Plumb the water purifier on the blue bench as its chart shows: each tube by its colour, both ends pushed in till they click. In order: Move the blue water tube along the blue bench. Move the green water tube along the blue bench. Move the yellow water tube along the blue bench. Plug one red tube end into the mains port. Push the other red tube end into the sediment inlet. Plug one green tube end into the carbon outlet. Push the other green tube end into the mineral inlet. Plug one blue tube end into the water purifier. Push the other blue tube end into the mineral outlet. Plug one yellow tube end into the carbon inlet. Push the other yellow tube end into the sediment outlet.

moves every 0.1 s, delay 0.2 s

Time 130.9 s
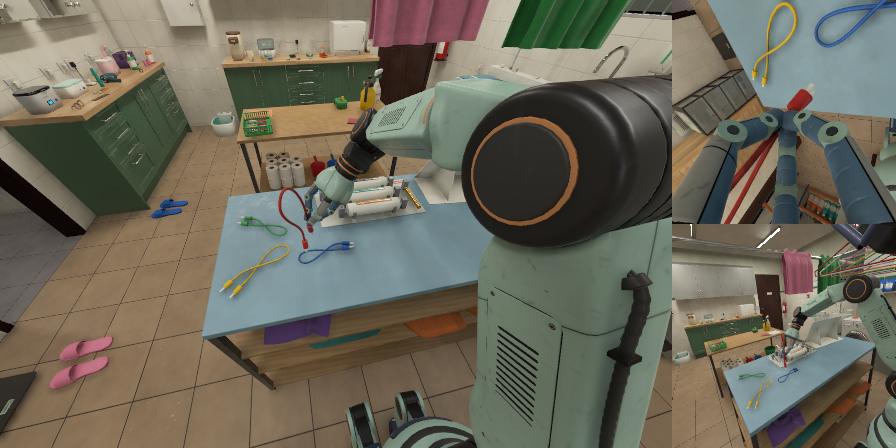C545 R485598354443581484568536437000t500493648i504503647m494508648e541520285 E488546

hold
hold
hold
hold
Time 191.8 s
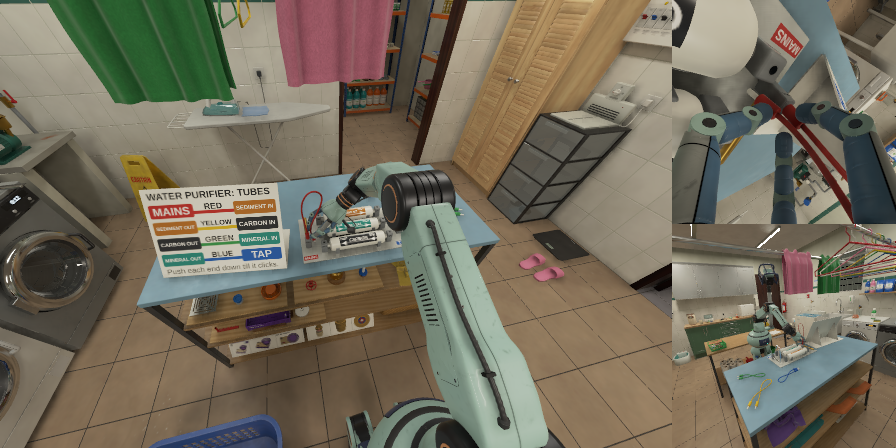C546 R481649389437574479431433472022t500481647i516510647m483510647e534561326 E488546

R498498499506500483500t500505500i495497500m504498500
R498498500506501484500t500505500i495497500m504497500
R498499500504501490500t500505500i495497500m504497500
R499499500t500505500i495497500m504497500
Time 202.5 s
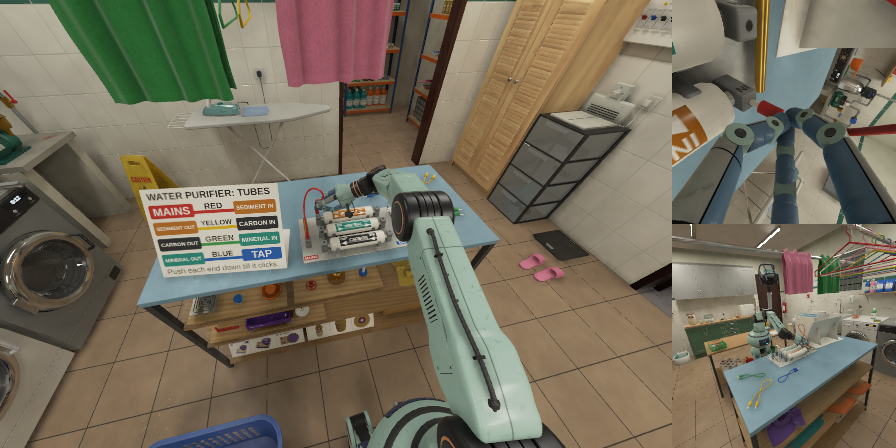C545 R486643417413550501452417527000t500499647i507505650m493506649e545581335 E488546

R500503500
R499502500
hold
hold
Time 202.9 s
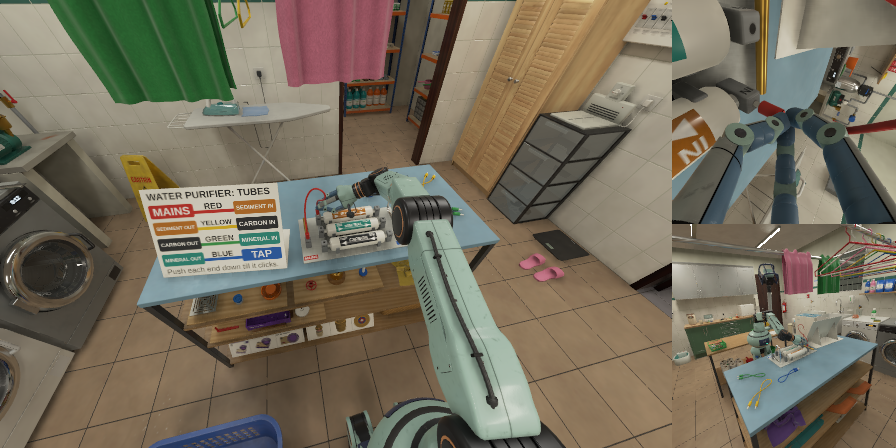C545 R487643417413549499453416529000t500499647i507505650m493506649e545584336 E488546

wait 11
R499506500
R499511500
R498514500
R497516500
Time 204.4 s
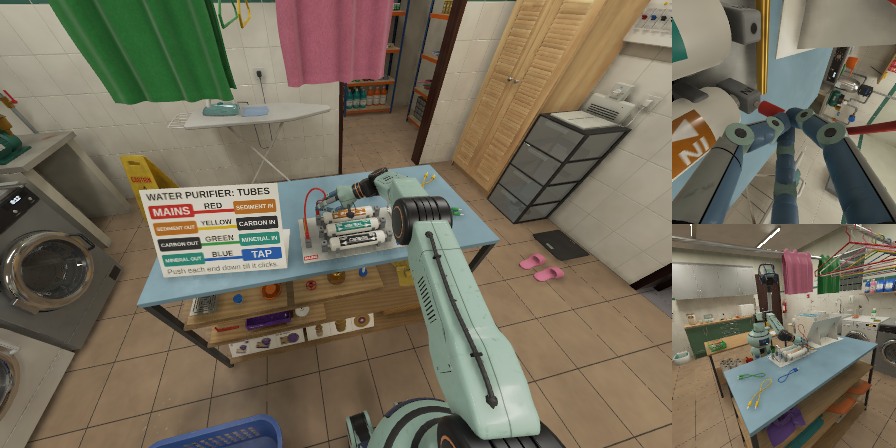C545 R487644417412548499454416528000t500501646i507506650m493507649e545585336 E488546

R497514500
hold
Rt500511493
hold
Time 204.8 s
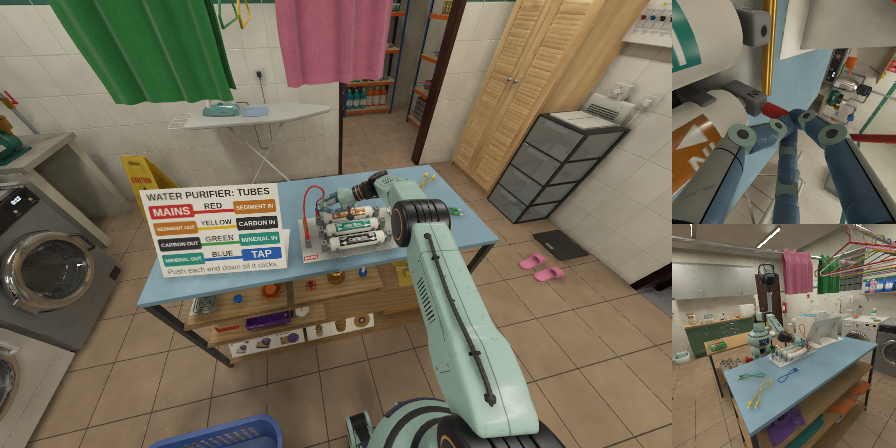C545 R487646417412548500454416528001t500503644i507508651m493509650e545586337 E488546

hold
hold
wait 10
R497504500t500509494i477482483m521483485
R498500500t500507496i479484486m518484487
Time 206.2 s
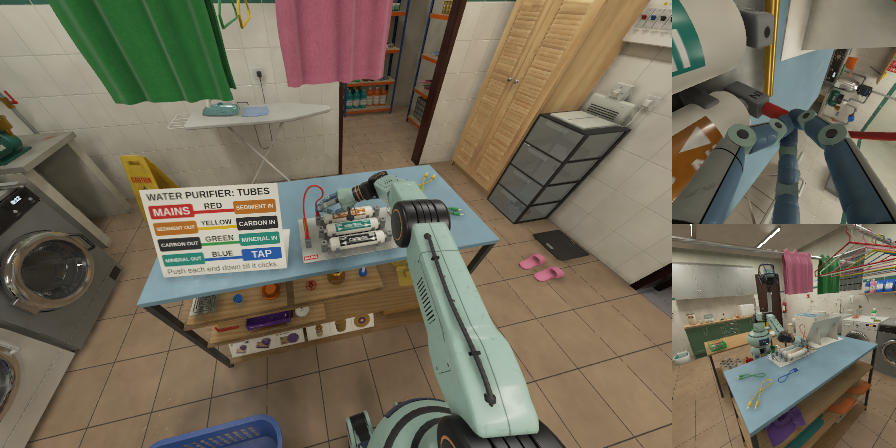C545 R487647417412548500454416528000t500503645i507508651m494509650e545587337 E488546

R499496500t500507496i481485487m516485488
R500495500t500507496i482487488m515487489
R500496500t500508496i483488489m514488491
Rt500508496i483490490m514490491
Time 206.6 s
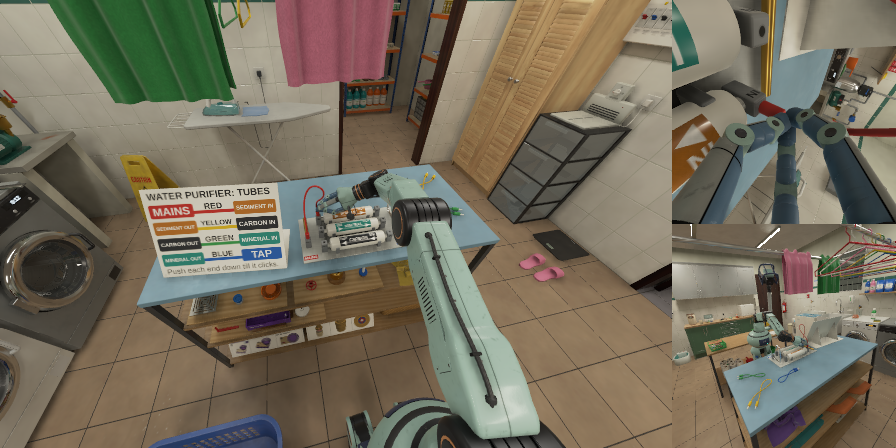C545 R487645416413548499453416529000t500499647i508505650m493506649e546585336 E488546

Ri484491490m513490492
Rt500508496
Ri484491491m513491492
hold
hold
hold
Ri485492491
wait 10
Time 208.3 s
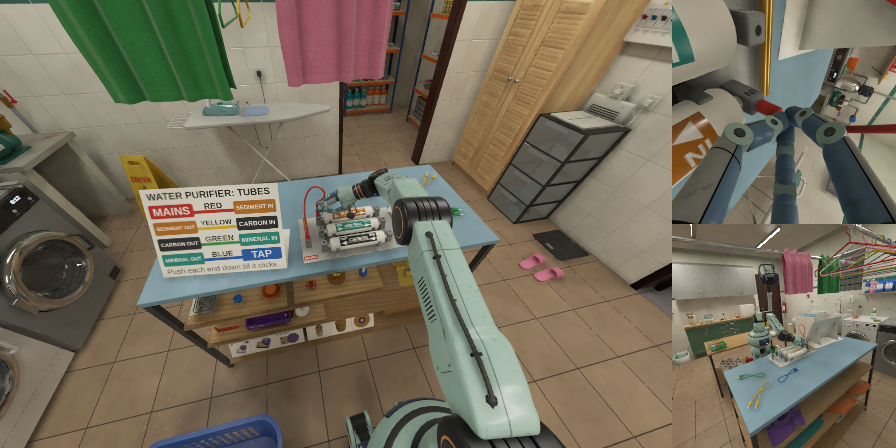C545 R487645416413549499453416529000t500498647i508504651m493506649e545584336 E488546

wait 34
Rt500507497m512492493
Rt500499498i493496494m505495495
Rt500488499i504503496m495501497
Rt500483500i510506496m489505497
Rt500484500i510508497
Ri510508499
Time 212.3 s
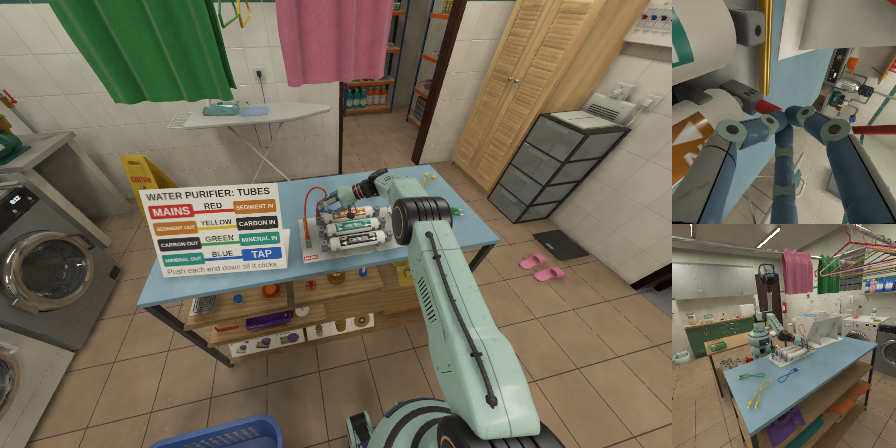C545 R487644416413549499453416529008t500488646i511505647m490506646e546584336 E488546

Rt500496500i508506500
Ri504503500
Ri500499500
R501500500i497498501
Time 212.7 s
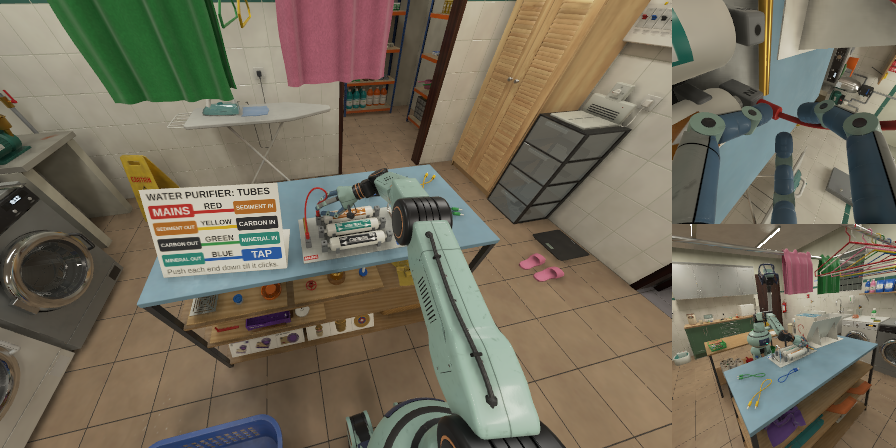C545 R487644417413549499453416529029t500479647i521513646m482510646e546584336 E488546

hold
R502500500
R505499500
R510497500
R516495500
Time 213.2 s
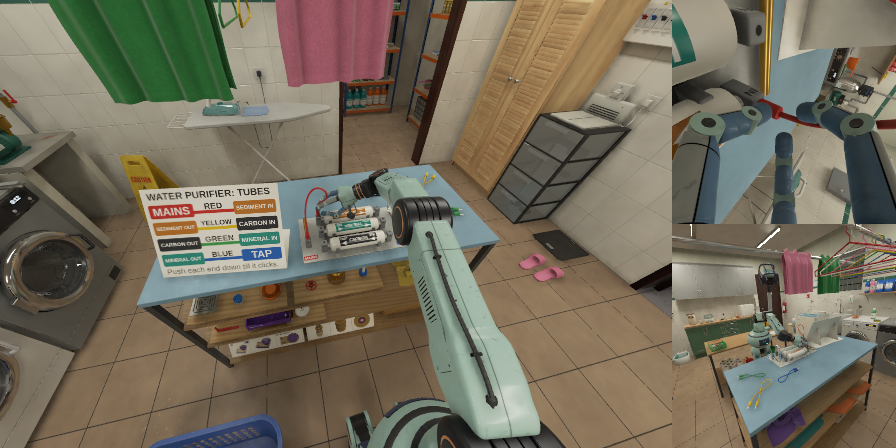C545 R488644416413549499453416529027t500479647i518511647m482511646e546584336 E488546

R524494500
R532494501
R540494501
R538495501
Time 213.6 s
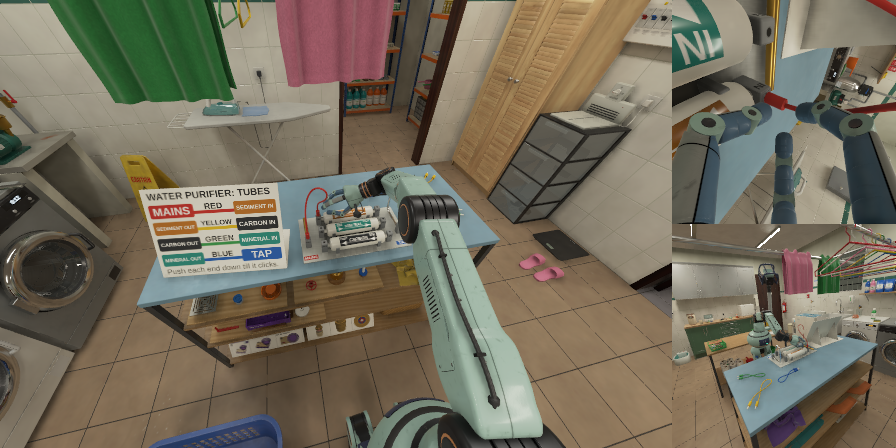C545 R496642416413549499453416529026t500479647i518511647m482511646e551582336 E488546

R523497500
hold
hold
hold
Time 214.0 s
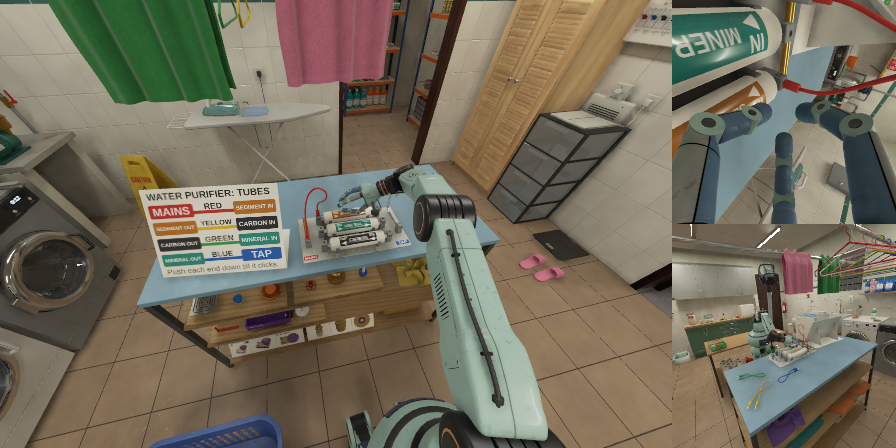C545 R509641417413549499453416529026t500479647i518510647m482511646e557582335 E488546

R514497497499499493500
R528495494498498485500
R533494493498497482500
R532495493498497481500
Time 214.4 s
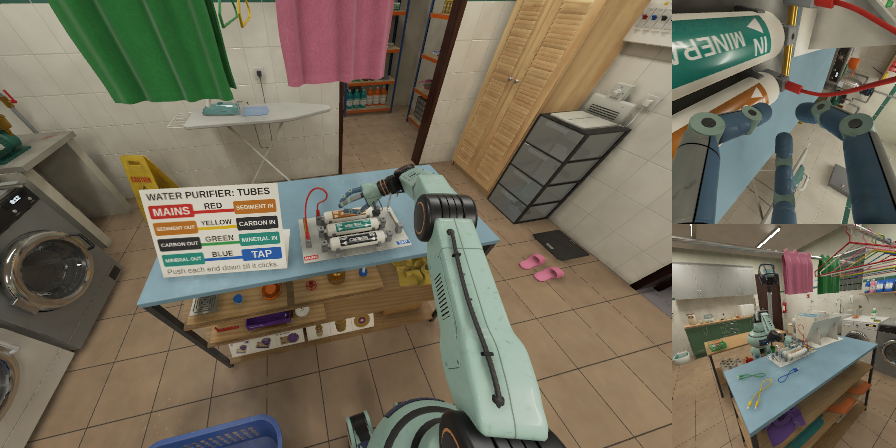C546 R513640416416555498447420529026t500479647i518511647m482511646e558578334 E488546

R532495493498497481500
R532497492498497481500
R532497491498497481500
R532498491498497481500
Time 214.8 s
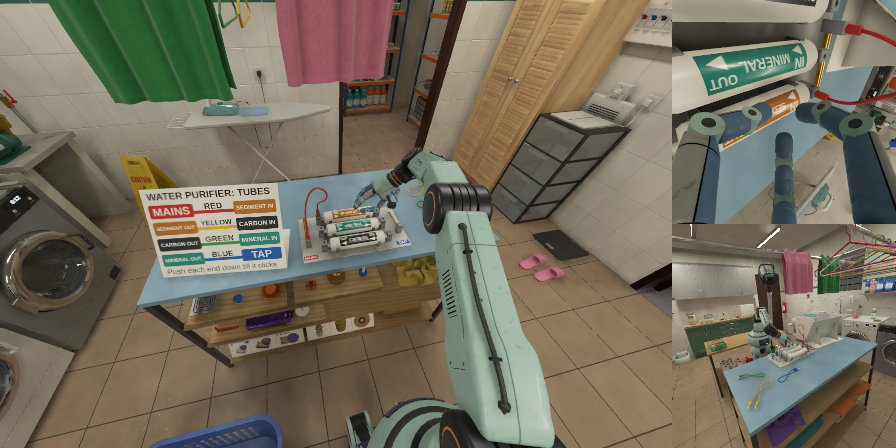C545 R528639412434575493427439529026t500479647i518511647m482511646e559571332 E488546

R532498492498498481500
R532499492498498481500
R532499492498497481500
R532500492498497481500
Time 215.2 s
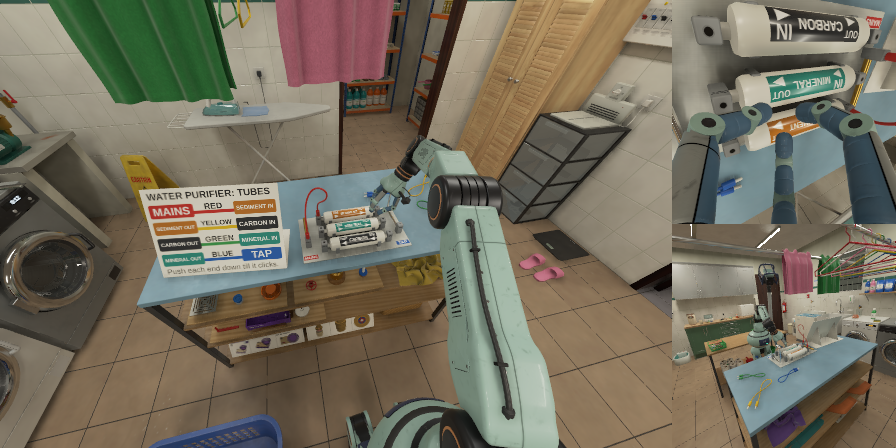C546 R542638409458590490412462528026t500479647i518511647m482511646e559566330 E488546

R532500492498497481500
R532500492498497481500
R531501492499497481500
R531502492499498481500
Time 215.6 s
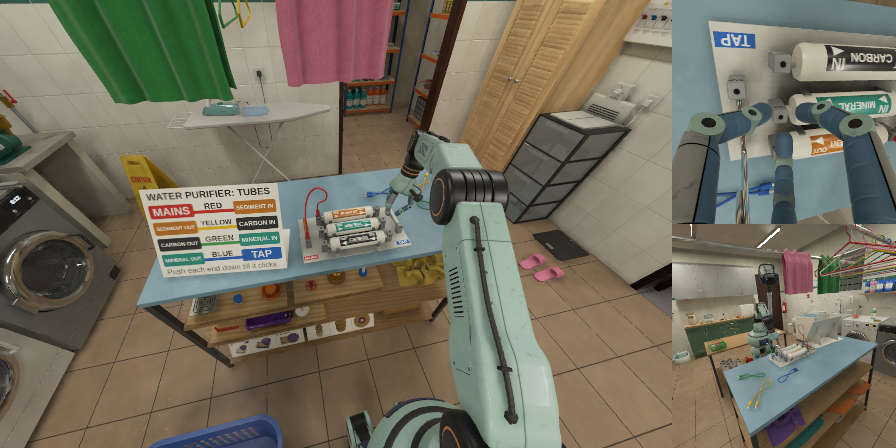C545 R557639405484598486404488525026t500479647i518511647m482511646e558562329 E488546

R531502493498498481500
R532502494498497480500
R532503494499497480500
R531503494499497481500
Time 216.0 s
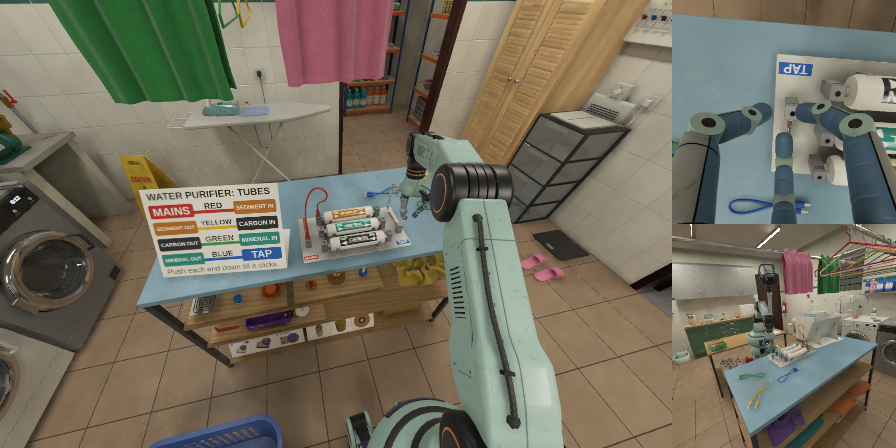C545 R572639402511598484404515522026t500479647i518511647m482511646e557559328 E488546

R532505495499497481500
R532506496499498481500
R532507497499498481500
R532507498499497481500
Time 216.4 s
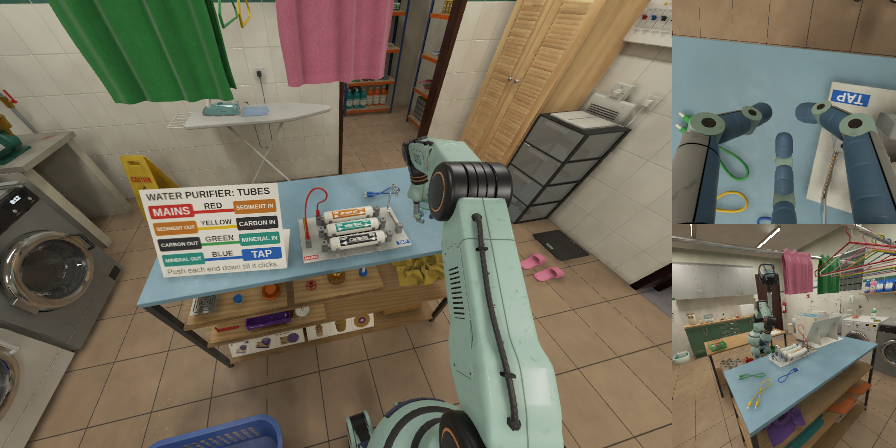C545 R587641399539591483411541518026t500479647i518511647m482511646e556559327 E488546

R531509500499497481500
R530511502499497481500
R530513504499497481500
R528512505499497482500
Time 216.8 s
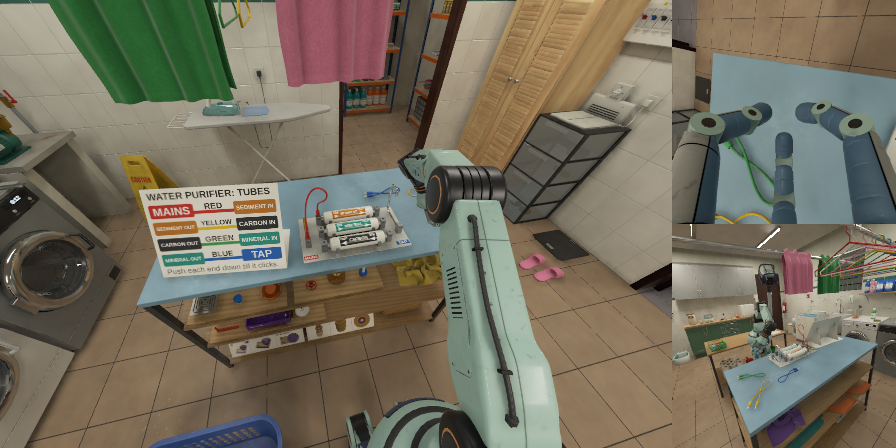C545 R602643399562577483425564515026t500479647i518511647m482511646e556564330 E488546

R517508504500498488500
hold
hold
hold
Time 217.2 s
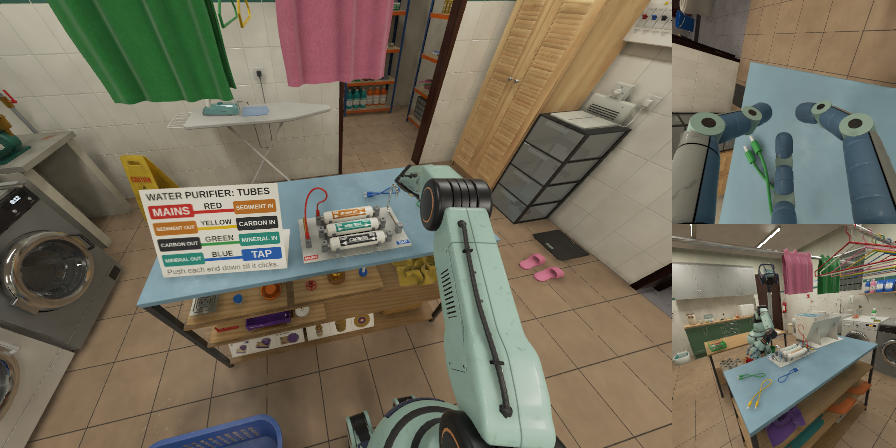C546 R611647400577562484439578512026t500479647i518511647m482511646e556570332 E488546

B503498500
B513494500
B526489500
R501503504 B538484500
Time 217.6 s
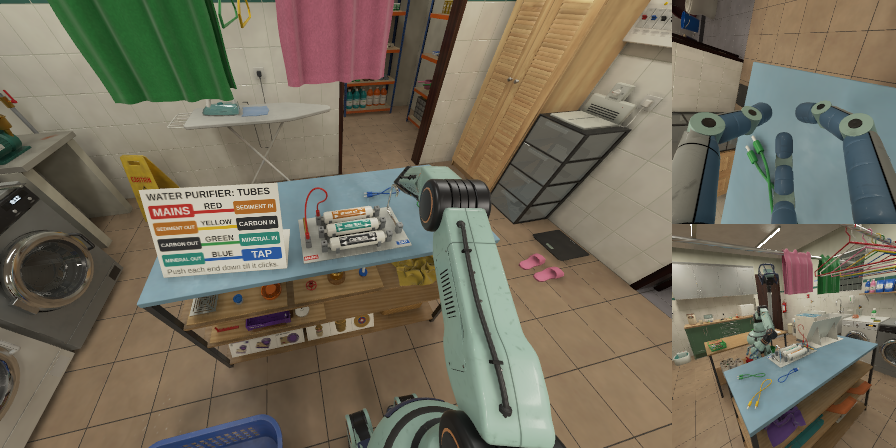C545 R612646400577562485439579512026t500479647i518511647m482511646e557570334 E488546

B548480501
B553477501
B554476500
B550478500
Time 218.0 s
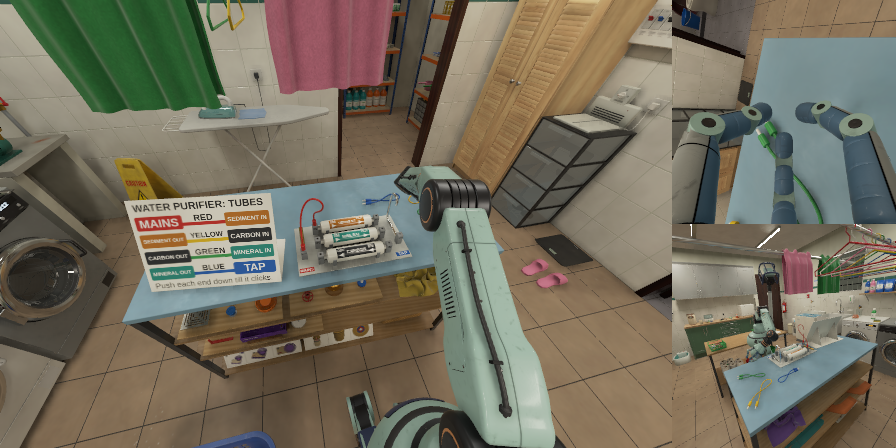C545 R612647400577562485439579512026t500479647i518511647m482511646e557570336 E488546

B543481500
B533486500
B521491500
hold
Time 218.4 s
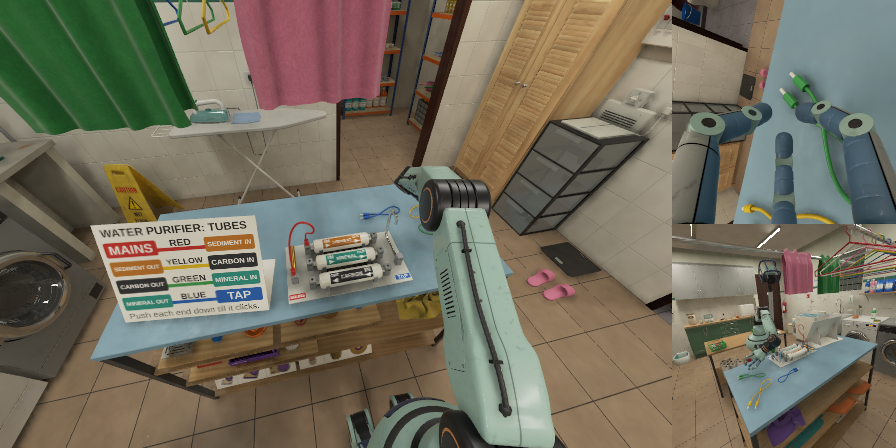C546 R611647400577562484439579512026t500479647i518511647m482511646e556570333 E488546

hold
hold
hold
hold
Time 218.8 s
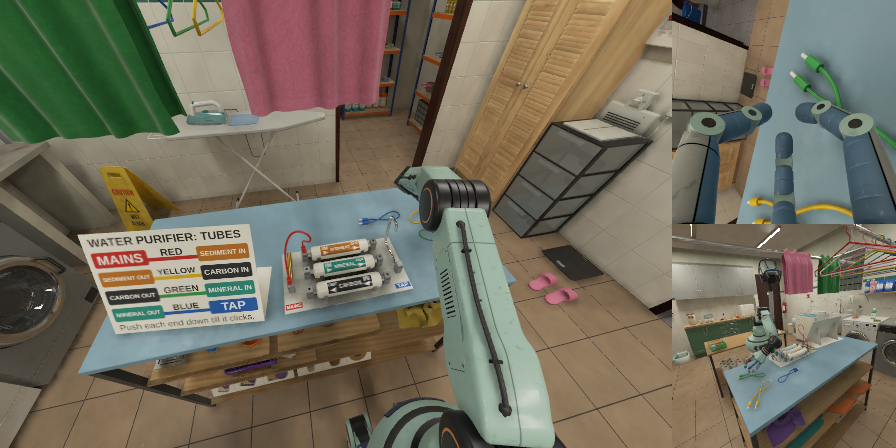C545 R612647400577562485439579512026t500479647i518511647m482511646e556570333 E488546

hold
hold
R501501499
R506511496500499500500
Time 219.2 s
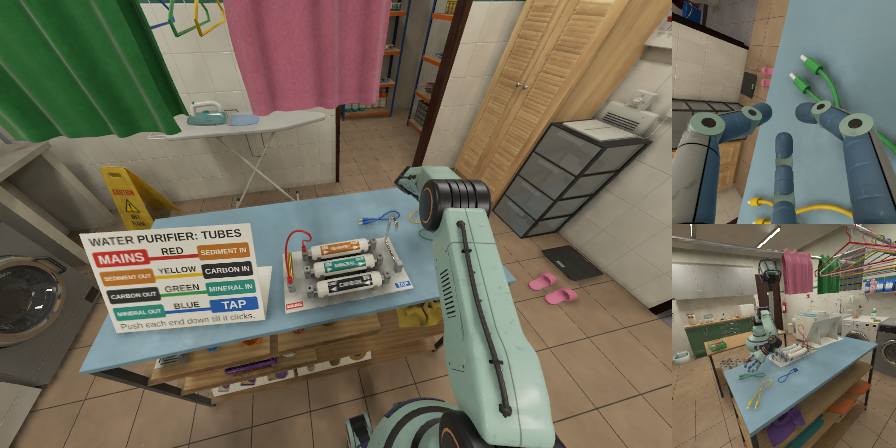C546 R612647400577562485439579512026t500479647i518511647m482511646e556570332 E488546

R511521493500498501500
R513525491500498501500
R513524491
R511523492500498500500
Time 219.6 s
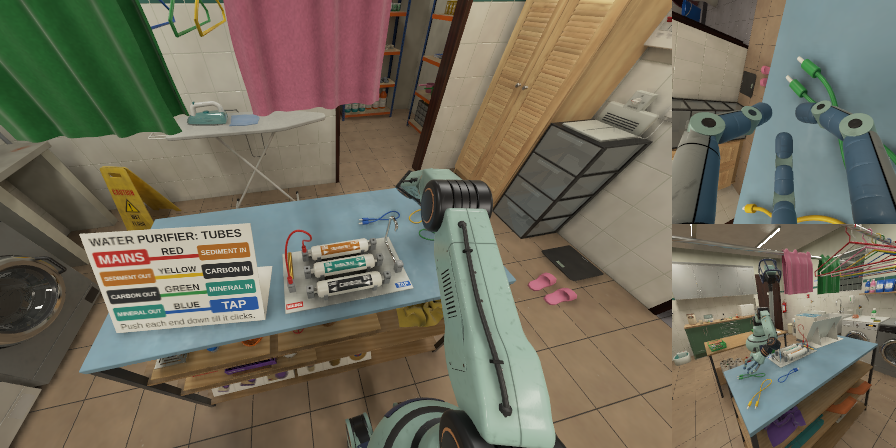C546 R615653398577562486439578511026t500479647i518511647m482511646e558571332 E488546

R509522494500498501500
R505518496
R502513498
R500507500
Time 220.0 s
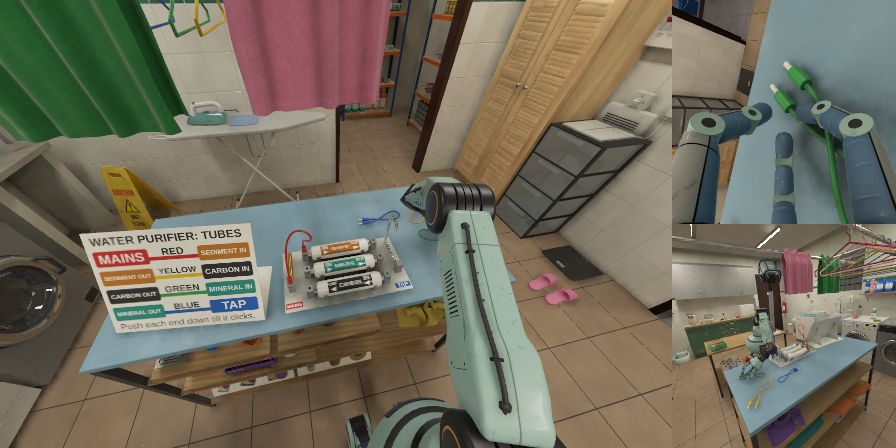C545 R619663395577563488438578510026t500479647i518510647m482511646e561574333 E488546

Rm500501501
Ri501505501
Ri501506501m500503501
Rt500505500i496503501m504501501
Ri496502501m504500501
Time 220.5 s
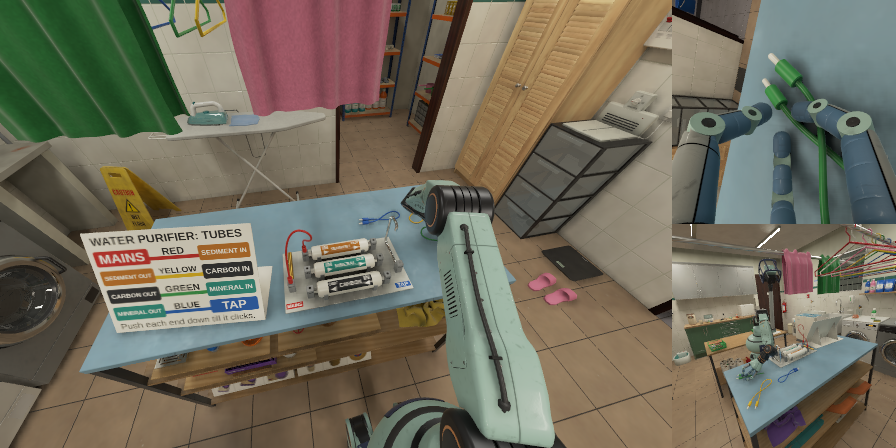C545 R619664395577563488438578510024t500479647i518506646m482508646e561575334 E488546

R502502499t500505500i496501501m504500501
R502503500t500505500i495501501m505499500
R501504500t500505500i495501501m505499500
Rt500505500i495501500m505499500
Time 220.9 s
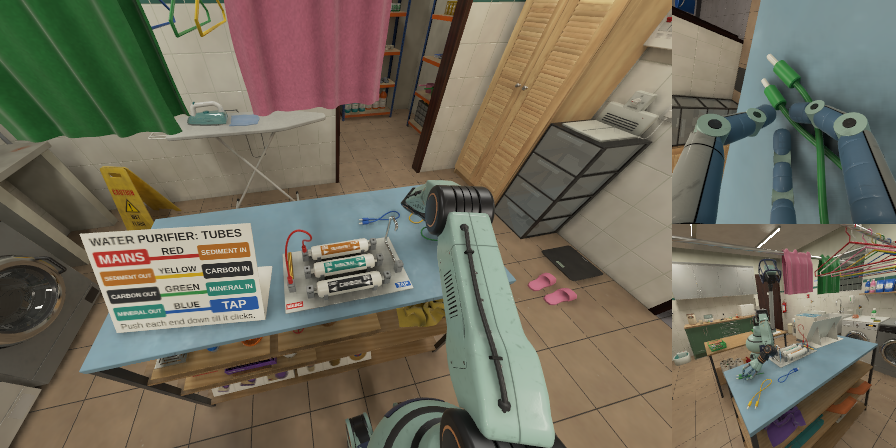C545 R619664395577563488438578510016t500484647i515505646m486507647e561575333 E488546

R501504500t500505500i494501500m505499500
Rt500505500i494501500m505499500
Rt500505500m504499501
Rt500506500i494501500m505499500
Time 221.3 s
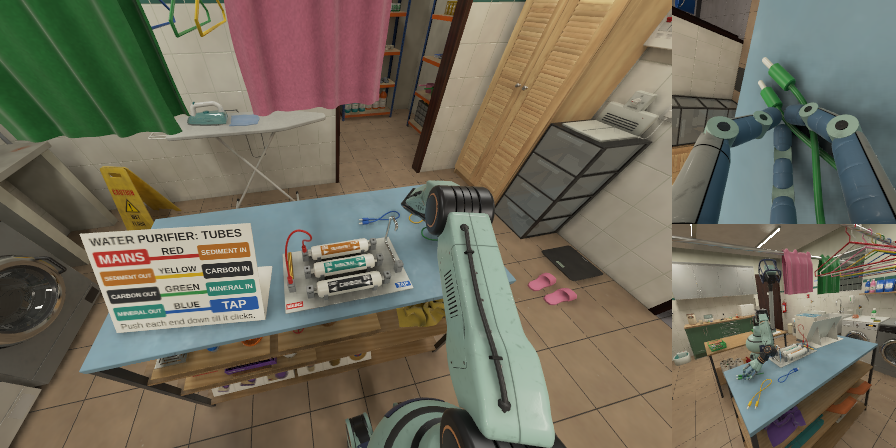C545 R620665395577563488438578510004t500490647i511502646m491503646e561575334 E488546

Rt500506500i493501500m506499500
Rt500508499i492500499m503501499
R501501500t500504498i493501499
R501496500t500511494i487497494m512495494
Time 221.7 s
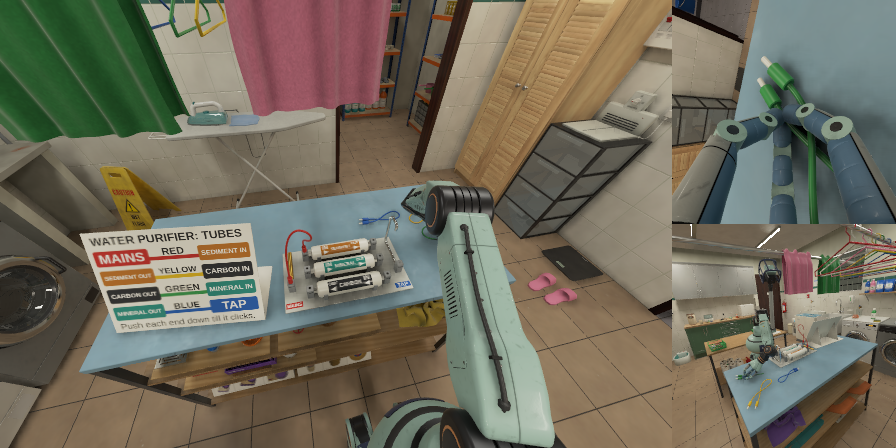C545 R619665395577563488438578510001t500493649i510501648m492503648e561575334 E488546

R501489500t500516490i480493488m520490488
R500477498500500501500t500520488i476489483m525487483
R498467494499499503500t500518489
R496460483496498508500
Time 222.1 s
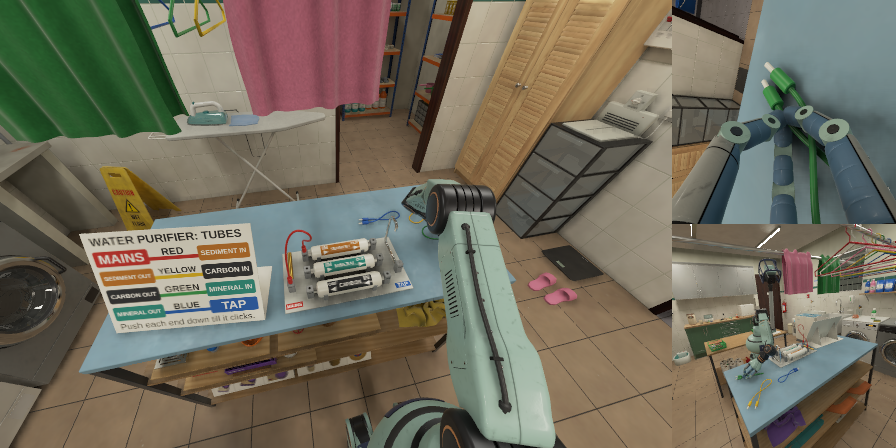C546 R620662394577563488438578510000t500496647i508502648m493504648e561571332 E488546

R495458472493498513500
R494458467492497516500
R492460467492496517500
R487464468492496518500
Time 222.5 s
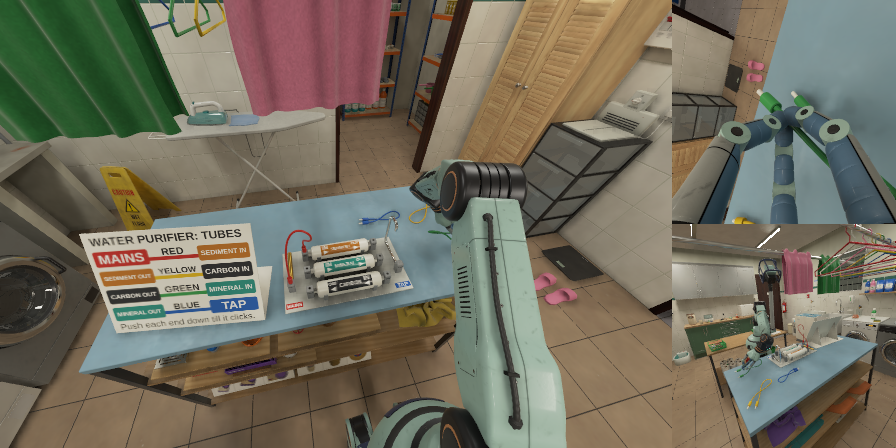C545 R618645386568572486427568502000t500496647i508503648m493504648e562550322 E488546

R481469469492496518500
R474475472493495517500
R468481474494495518500
R462487476494495518500
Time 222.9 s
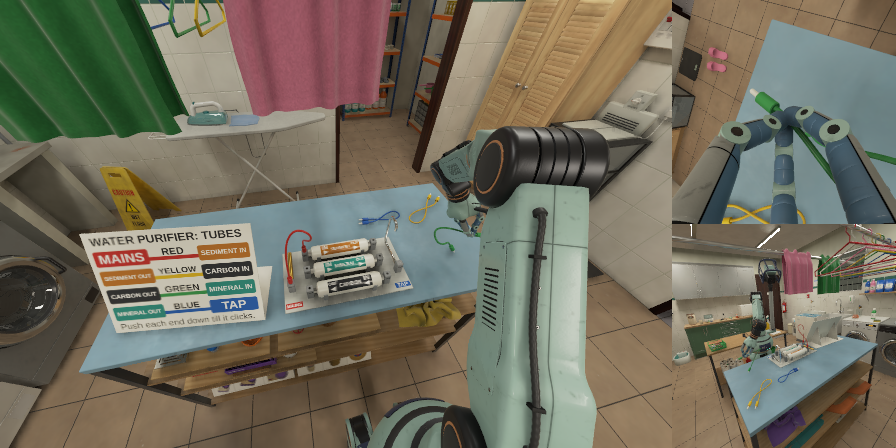C545 R610631372548586482413547490000t500497647i508503648m493504648e562533308 E488546

R457492478495495518500
R453495479496494519500
R451496479496494519500
R450496479497494518500
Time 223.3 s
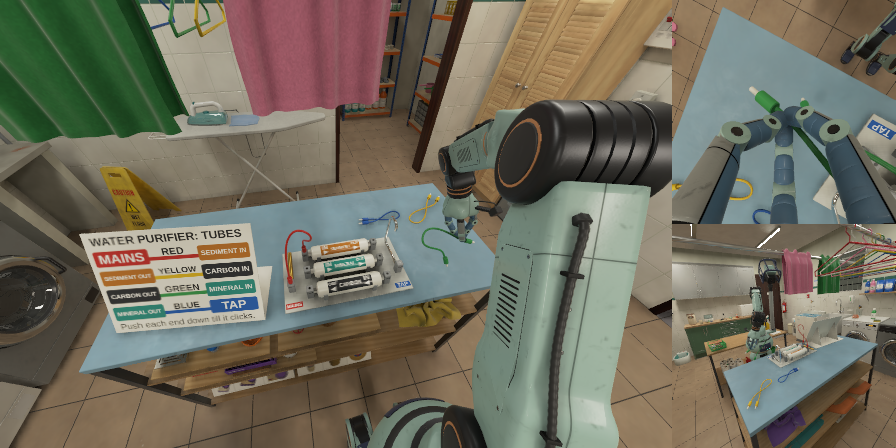C546 R592626362527594480405523480000t500497647i508503648m493504648e558525299 E488546

R451497479497494518500
R451497479498493519500
R451497479499493519500
R451497479500494519500
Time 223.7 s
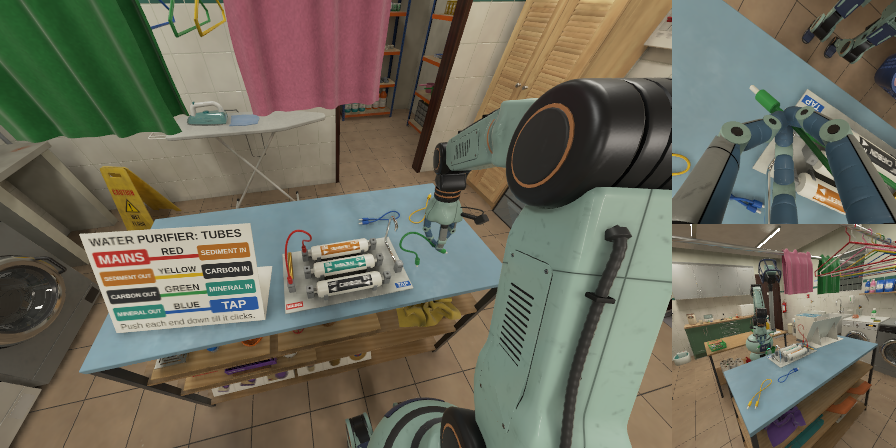C545 R570625353504597477405497469000t500497647i508503648m493504648e555520292 E488546

R452497480500494519500
R452497480500494519500
R451498479501494519500
R451498479502494519500
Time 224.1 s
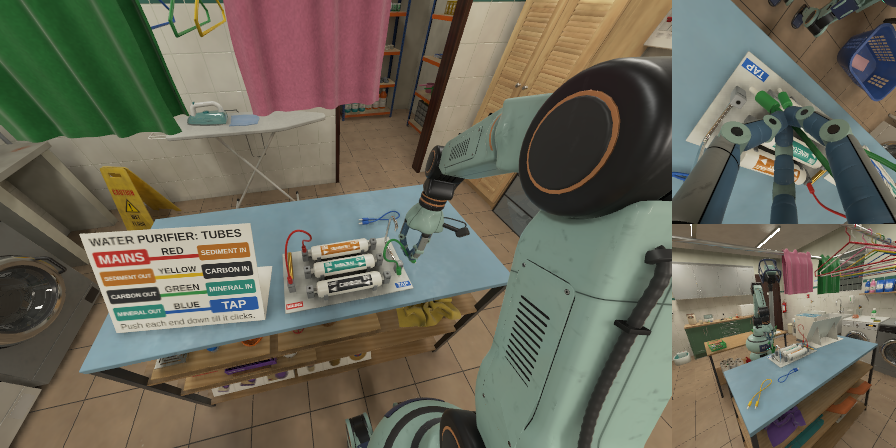C545 R549623344480595477413472460000t500497647i508503648m493504648e552516285 E488546

R455497481503495518500
R471498488502497512500
hold
hold
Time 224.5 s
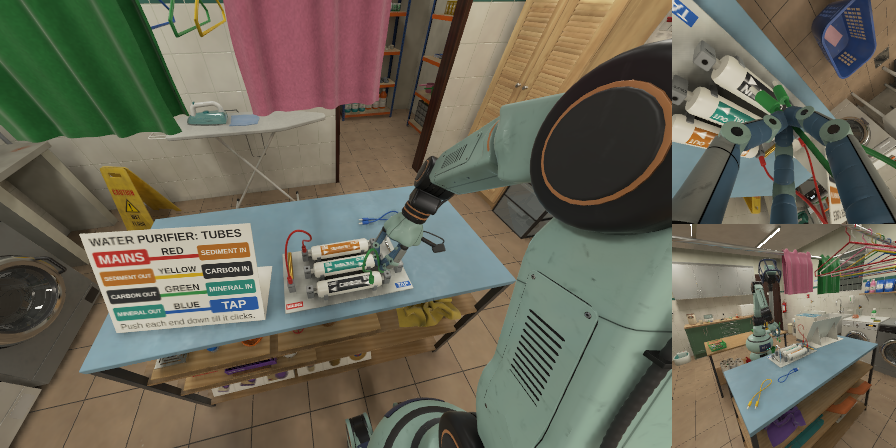C545 R528622335459589478426454452000t500497647i508503648m493504648e550514281 E488546

hold
hold
hold
hold
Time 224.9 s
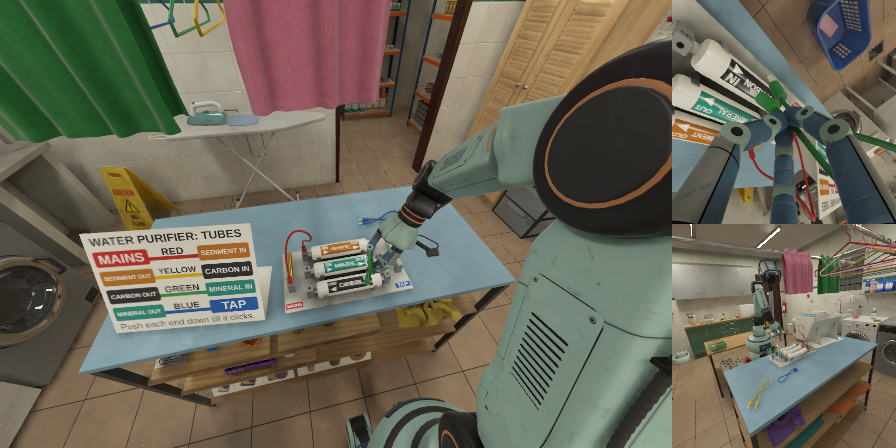C546 R527622335457588478427452451000t500497647i508503648m493504648e550514281 E488546

hold
hold
hold
hold
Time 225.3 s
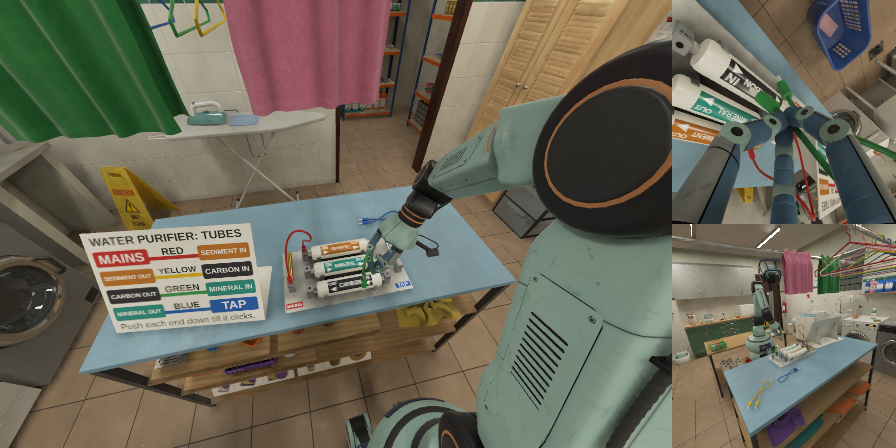C546 R527622335457588478427452451000t500497647i508503648m493504648e550514281 E488546

hold
hold
hold
hold
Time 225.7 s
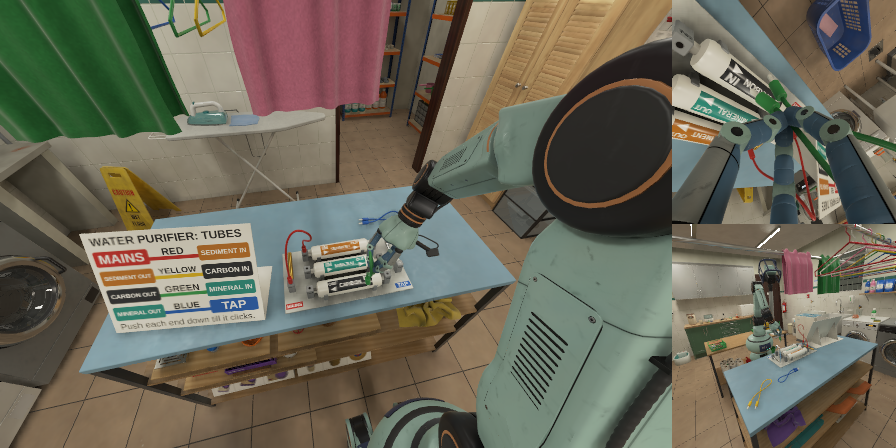C545 R527622335457588478427452451000t500497647i508503648m493504648e550514281 E488546

hold
hold
hold
hold
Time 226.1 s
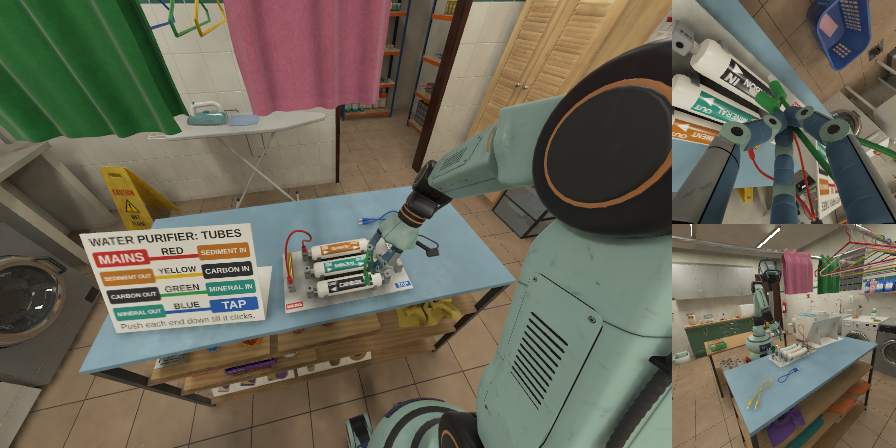C545 R527622335457588478427452451000t500497647i508503648m493504648e550514281 E488546

hold
hold
hold
hold
